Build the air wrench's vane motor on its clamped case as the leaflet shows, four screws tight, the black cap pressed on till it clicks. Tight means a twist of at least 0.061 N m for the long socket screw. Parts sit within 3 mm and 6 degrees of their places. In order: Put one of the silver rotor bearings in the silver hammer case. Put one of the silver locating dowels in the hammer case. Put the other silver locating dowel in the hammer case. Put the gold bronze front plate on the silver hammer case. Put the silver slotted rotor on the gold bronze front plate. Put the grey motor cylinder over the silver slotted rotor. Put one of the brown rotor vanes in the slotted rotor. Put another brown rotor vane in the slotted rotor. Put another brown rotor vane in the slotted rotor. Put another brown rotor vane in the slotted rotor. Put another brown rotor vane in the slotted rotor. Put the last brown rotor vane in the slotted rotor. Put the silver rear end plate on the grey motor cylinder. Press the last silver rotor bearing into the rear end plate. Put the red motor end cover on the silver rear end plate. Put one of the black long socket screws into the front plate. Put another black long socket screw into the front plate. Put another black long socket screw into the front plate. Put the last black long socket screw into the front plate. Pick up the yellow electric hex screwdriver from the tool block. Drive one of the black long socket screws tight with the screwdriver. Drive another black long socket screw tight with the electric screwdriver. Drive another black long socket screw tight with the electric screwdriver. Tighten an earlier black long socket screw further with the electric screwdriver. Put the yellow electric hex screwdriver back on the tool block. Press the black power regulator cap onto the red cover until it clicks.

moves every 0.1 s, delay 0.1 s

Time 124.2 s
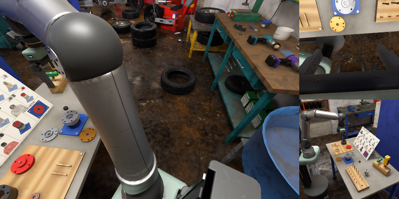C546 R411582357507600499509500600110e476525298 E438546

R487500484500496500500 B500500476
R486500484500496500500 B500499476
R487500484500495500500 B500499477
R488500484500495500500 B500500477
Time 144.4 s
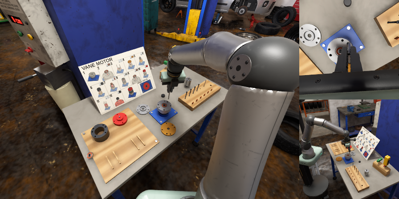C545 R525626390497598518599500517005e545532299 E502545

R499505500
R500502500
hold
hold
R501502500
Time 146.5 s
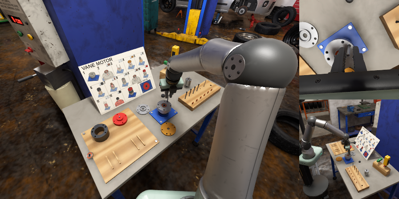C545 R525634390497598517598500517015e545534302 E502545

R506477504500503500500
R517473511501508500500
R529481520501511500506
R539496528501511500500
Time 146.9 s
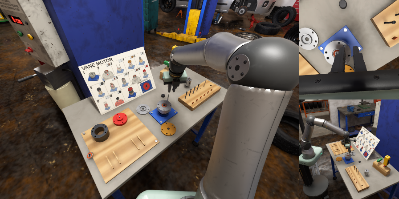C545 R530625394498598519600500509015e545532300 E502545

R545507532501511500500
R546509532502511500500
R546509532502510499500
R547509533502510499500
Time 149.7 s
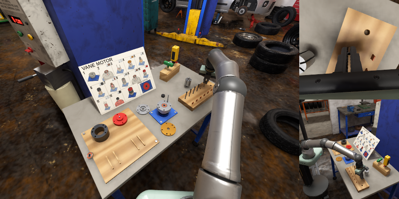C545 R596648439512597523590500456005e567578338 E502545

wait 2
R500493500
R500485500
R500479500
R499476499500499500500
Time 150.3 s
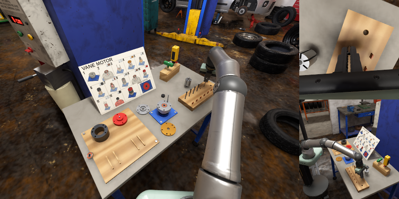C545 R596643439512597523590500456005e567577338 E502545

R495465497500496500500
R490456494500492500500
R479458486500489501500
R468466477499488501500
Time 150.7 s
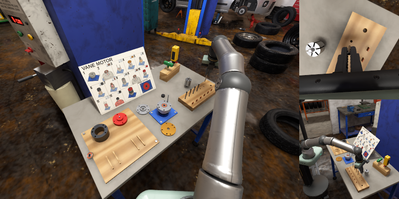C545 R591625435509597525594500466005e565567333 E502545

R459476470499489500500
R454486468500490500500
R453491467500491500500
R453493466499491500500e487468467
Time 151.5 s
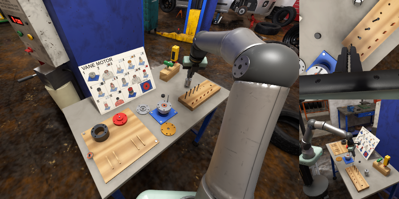C545 R550614407501597526600500496005e551535304 E502545

R453493467500490500500
R452493467499490500500
R453494467499491500500
R454497467500490501500
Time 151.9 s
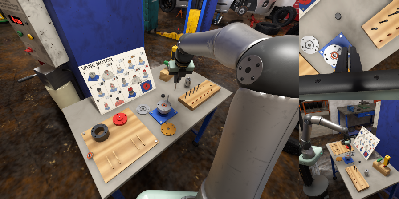C545 R529611392498597526599499511005e544528291 E502545

R457509469500488501500
R462523473499487500500
R475534483499489500500
R488536492500492500500
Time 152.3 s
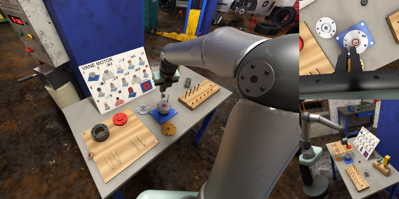C545 R513620381493597525596500528005e540526287 E502545

R496527497500495500500
R499514499
hold
R501501500
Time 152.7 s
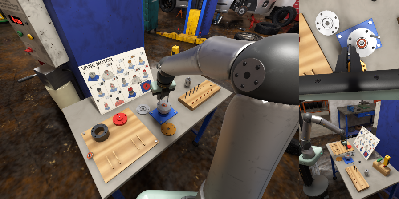C545 R512628380492597524594500533005e541528290 E502545

hold
R500500500
hold
R500502501501500501500
R501505501
R501507500
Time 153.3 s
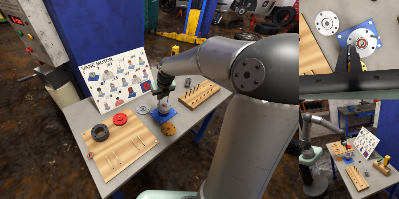C545 R512628380492596525594500533005e541528290 E502545

R500508500
R500509500
R500510500
R500509500
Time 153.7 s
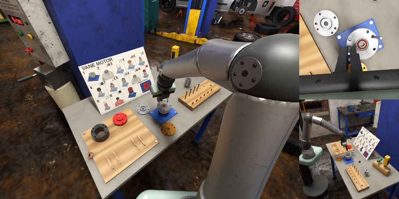C545 R512633380491596525595500533005e541529292 E502545

R500507500
hold
hold
hold
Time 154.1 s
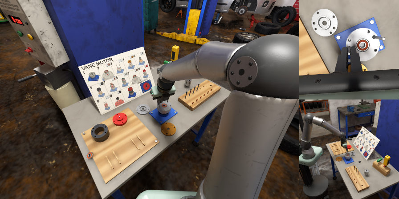C545 R512635380491596525595500533005e541529293 E502545

R500500500500501500510
hold
hold
hold
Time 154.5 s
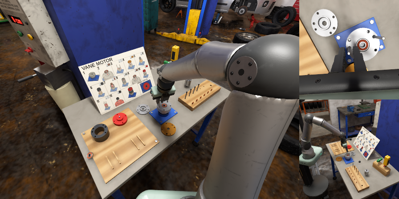C545 R512635380491596525595500532015e541529293 E502545

R500495500
R500486500
R500472500499506501500
R501458499499518502500
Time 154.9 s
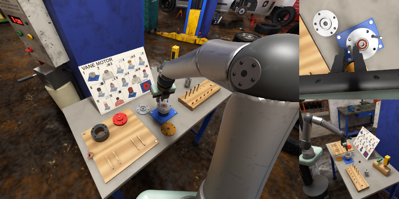C545 R512628380492596525596501528015e540528290 E502545

R502451498498528502500
R503451497497532502500
R504457496497533502500
R505462494498533502500
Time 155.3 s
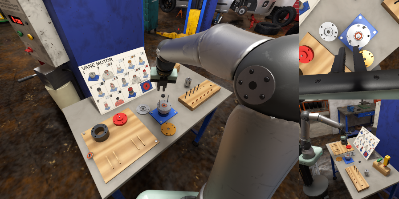C545 R514607378500597524598505482015e537525281 E502545

R508467486498532502500
R514471474497532502500
R518491467497530502540
R518522466498528502540
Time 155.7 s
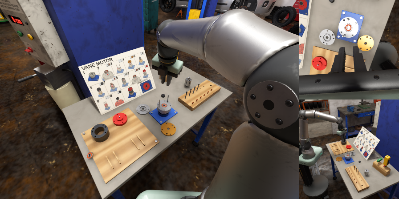C545 R519597368507598519578506438016e535522271 E502545

R515544471498525501540
R511551479498523501540
R506550487498524502540
R504546491497529502512
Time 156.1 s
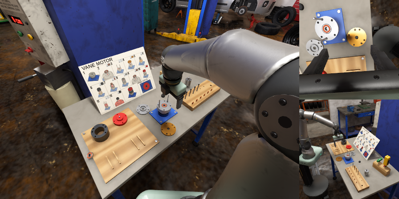C545 R524617358510599512549506413096e535522270 E502545

R503546493497532502500
R502548495498533502500
R502551495498533502500
R500554496498533503500e504513541
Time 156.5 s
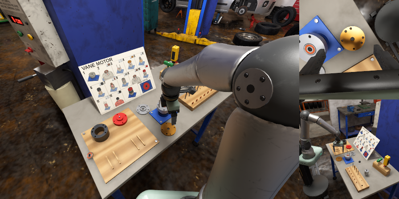C545 R525636356511599504506503400097e536524281 E502545

R500551497498529502500
R501541498499522501500
R499526499500513501500
R500511499500505501500
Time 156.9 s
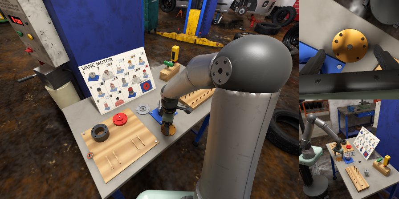C545 R525658355508600497466500406097e537531299 E502545

hold
hold
hold
R499507500
R499513499
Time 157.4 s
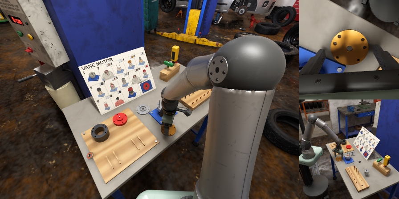C545 R525658355508600497466500406097e536532300 E502545

R500513500
R500509500
R500505500
hold
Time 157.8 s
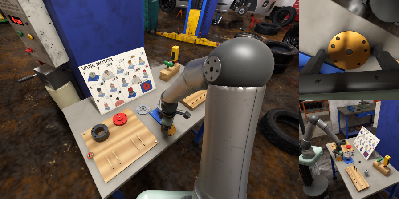C545 R525663355508600497466500406097e536533303 E502545

hold
R500500500500500500460
R500500500500500500460
R500500500500500500460
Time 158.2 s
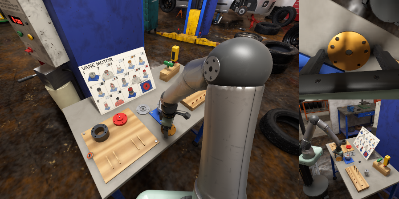C545 R525664355508600497466500406083e536534303 E502545

R500500500500500500490
R500500500500500500490
R500500500500500500490
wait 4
R500495500
R500489500500498500500
R500479501500488501500
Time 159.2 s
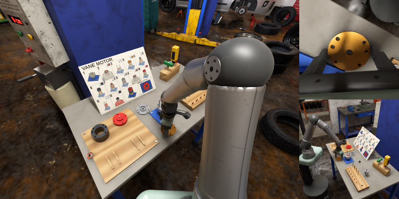C545 R525662354508600497467500406084e536533301 E502545

R500471502499478501500
R500468502499472502500
R499469502499470502500
R499471504499469502500
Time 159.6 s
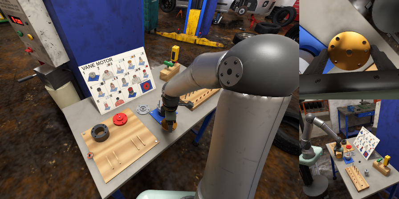C545 R525650355506600499501499400084e538529294 E502545

R498473505499469502500
R498475506499469502500
R498475508499469502500
R498472512499469502500
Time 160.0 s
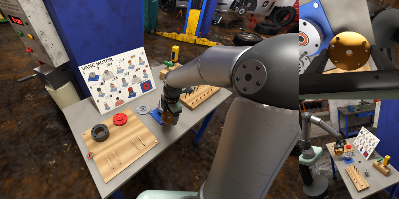C545 R524637358504600500552498415084e540526286 E502545

R497470518500469502500
R495474524500469503500e509504509
R495481527499469502500
R497489523500469501500
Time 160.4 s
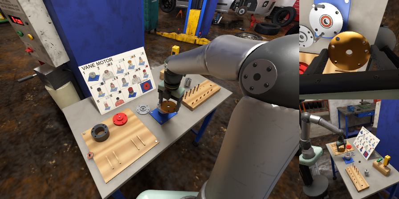C545 R522626368500600500586500449084e543528289 E502545

R497495517502469501500
R498496514503469501500
R498497514502469501500
R497496514502469500500
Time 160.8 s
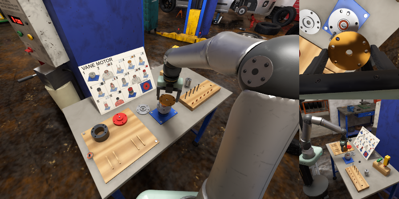C545 R521624375498600503600502495084e547530294 E502545

R497497514502469500500
R497496513503469501500
R498498513503469501500
R498500510502469501500e513507510
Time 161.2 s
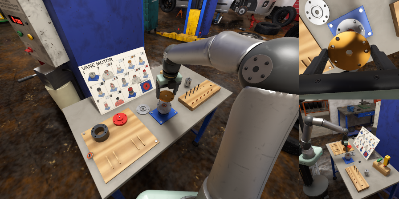C545 R520623381496600505591502542084e550532298 E502545

R498503508502469500500e514508510
R499506505502472501500
R499507502502477501500
R500508500501487500500
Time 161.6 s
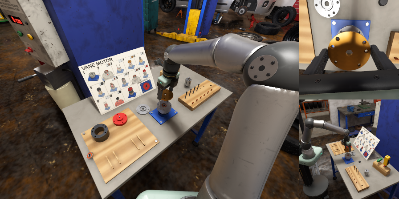C545 R520625383493600505568501574084e555535301 E502545

R500507499
R500504500
hold
hold
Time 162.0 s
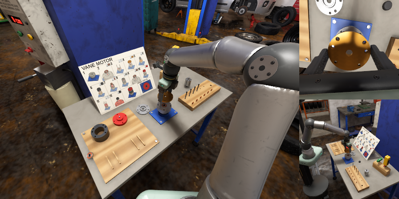C545 R520628383493600505562500578084e556536303 E502545

R500501500
R501504500501500500500
R501505500
R500506499
R500513499
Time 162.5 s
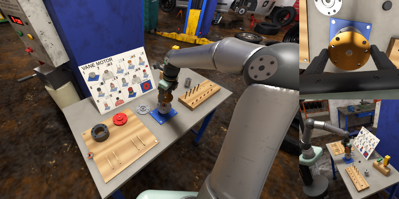C545 R520630384493600506562499578084e556536303 E502545

R500520500
R500523500
R500523500
R500519500
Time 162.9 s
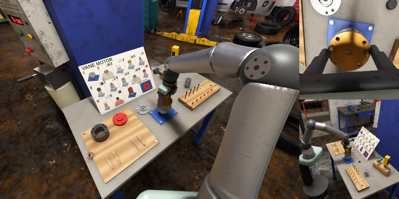C545 R520639383493600506562500578084e557539308 E502545

R500513500
R500506499
hold
hold
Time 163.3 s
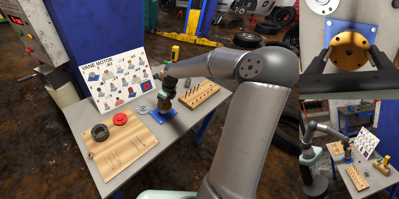C545 R520645383493600506562500578084e557540309 E502545

hold
R500499500500500500510
R500499500500500500507
hold
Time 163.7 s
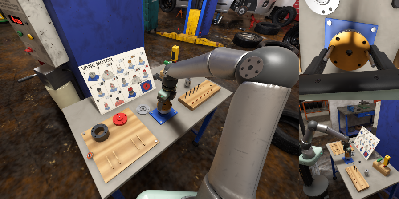C545 R520644384493600506562500578094e557540309 E502545

hold
R500498500
R500494500
R501482501500503500500
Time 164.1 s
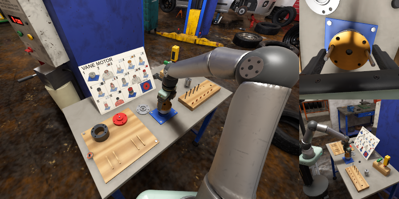C545 R520644383493600506562500578091e557540309 E502545

R501465502501509501500
R504452506502516501500
R509448512503520501500
R515452522503523501500
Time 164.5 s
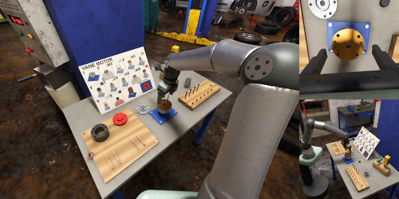C545 R521627386493599510575498566091e553534300 E502545

R523461531503526501500
R529477540503527501465e504509516
R533493544503525501500e508517526
R535506546503522500500e508521531
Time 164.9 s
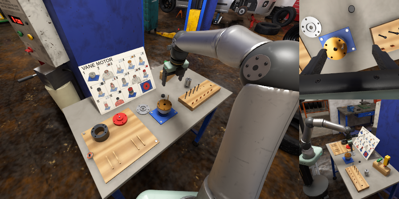C545 R532612400497599517595498532065e554537306 E502545

R534515545503519500500e507525533
R533520545503517500500
R532523544503516500500
R532524543503515500500
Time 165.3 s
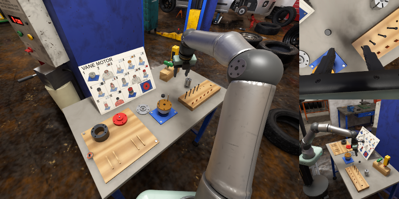C545 R547619420502598520600498503056e557550321 E502545

R533525543503515500500
R532524543503515501500
R530523541503515501500
R526523534503513500500
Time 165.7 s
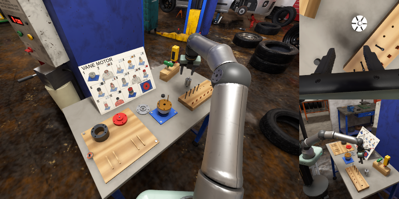C545 R562629439505597523598499479056e557570337 E502545

R516525523502510499500
R508522512501507500500
R503512505501503500500
hold
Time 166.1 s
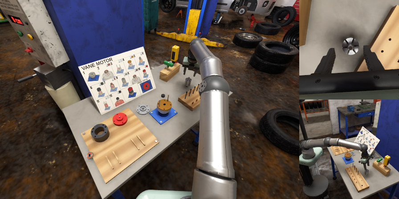C545 R568638447508597523594500466056e556582343 E502545

hold
hold
R501509499
R501519498
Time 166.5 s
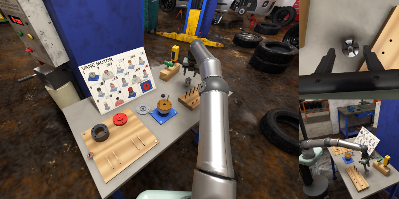C545 R568638447509597524594500466056e556582343 E502545

R501524499
R500523500
R500520500
R500515500
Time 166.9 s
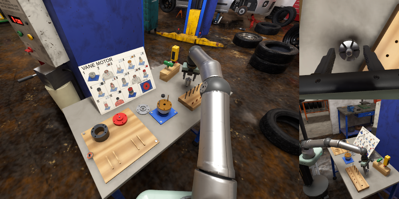C545 R569649447509597524594500466056e558583343 E502545

R500508500
hold
hold
R500500500500500500460
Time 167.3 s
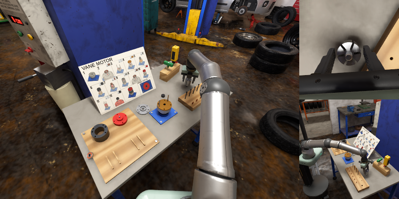C545 R569652447509597524594500466056e558584343 E502545

R500500500500500500460
R500500500500500500460
R500500500500500500490
R500500500500500500490
R500500500500500500490
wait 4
R500495500
R499488498
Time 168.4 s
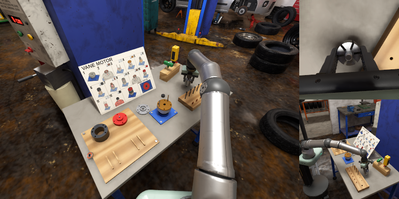C545 R569652447509597524594500466043e558583343 E502545

R492475490501501500500
R484466479
R477462469500501500500e499449473
R473465464
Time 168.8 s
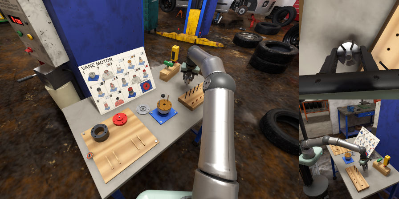C545 R564641441509596525594500465043e557567335 E502545

R472467462500502500500
R470468461
R470468461499501500500
R471468461499501500500
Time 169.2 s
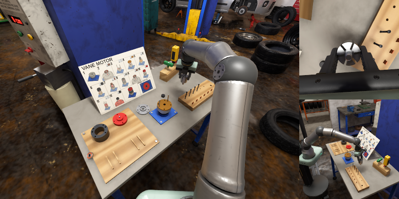C545 R553629426510596525593500463043e554551323 E502545

R470468462500502500500
R470468462
R470469461500501500500
R469472460499502500500
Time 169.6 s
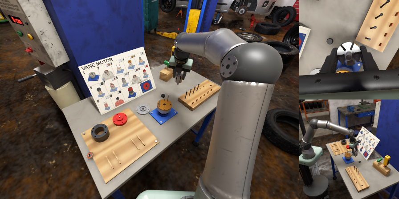C545 R538613407511596525592500461043e545534303 E502545

R467481458499502500500
R468495458500502500500
R474517465500502500500
R481537476500502500500
